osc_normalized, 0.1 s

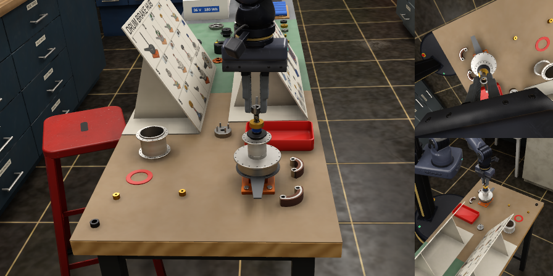R 437 -269 169, 1 1 -100, 92 -38 1, 17. Camera 682 545 573, -16 -86 -48, -97 22 -7

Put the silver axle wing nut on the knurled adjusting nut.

[-0.002, -0.001, -0.018, 0.000, 0.000, 0.000, 1.00]
